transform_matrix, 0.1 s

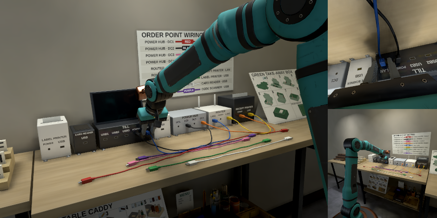R 860 152 50, 57 6 -82, -11 99 0, 29. Camera -98 413 330, 93 -32 -19, -34 -94 -5
matrix: -0.813 -0.111 0.572 0.860 -0.092 0.994 0.063 0.152 -0.575 -0.002 -0.818 0.050; gripper: 0.029

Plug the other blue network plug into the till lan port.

matrix: -0.813 -0.116 0.570 0.857 -0.096 0.993 0.065 0.153 -0.574 -0.002 -0.819 0.053
